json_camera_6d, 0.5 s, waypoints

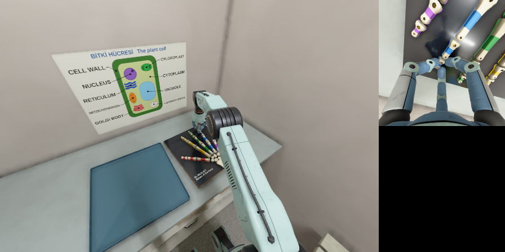R 66 25 922, 2 76 65, -90 30 -32, 12, tips 0 -15 147, 14 7 146, -10 5 145. Base. Camera 646, 0 -77 -64
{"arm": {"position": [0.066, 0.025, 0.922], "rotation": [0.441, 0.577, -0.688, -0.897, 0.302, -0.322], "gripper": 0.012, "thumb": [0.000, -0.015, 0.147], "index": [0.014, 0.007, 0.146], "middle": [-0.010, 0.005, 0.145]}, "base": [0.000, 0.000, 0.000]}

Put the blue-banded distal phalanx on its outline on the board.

{"arm": {"position": [0.066, 0.025, 0.922], "rotation": [0.441, 0.577, -0.688, -0.897, 0.302, -0.322], "gripper": 0.017, "thumb": [0.000, -0.018, 0.147], "index": [0.017, 0.009, 0.146], "middle": [-0.013, 0.007, 0.145]}, "base": [0.000, 0.000, 0.000]}
